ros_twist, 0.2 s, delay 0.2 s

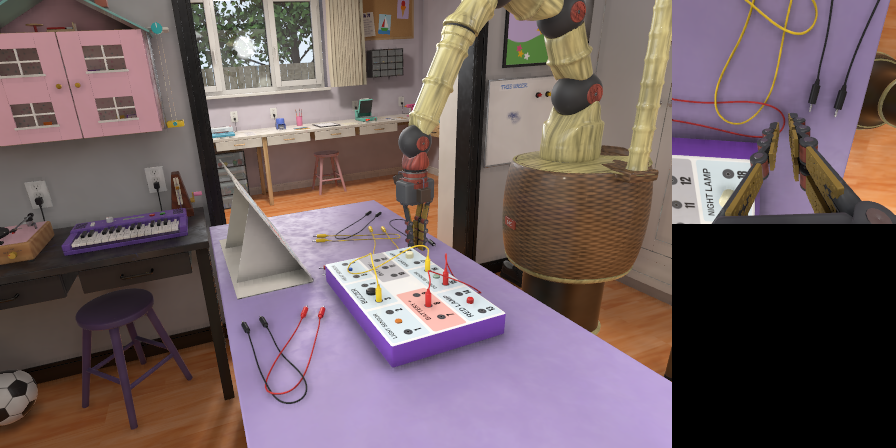R 545 133 39, 0 0 -100, -94 -35 0, 14. Base. Camera 847 1167 490, -8 -94 -34, -99 11 -6

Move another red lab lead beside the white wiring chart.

twist: {linear: {x: -0.006, y: -0.003, z: -0.007}, angular: {x: 0.00, y: 0.00, z: 0.00}}
gripper: {position: 0.014}
cmd_vel: {linear: {x: 0.000, y: 0.000}, angular: {z: 0.00}}
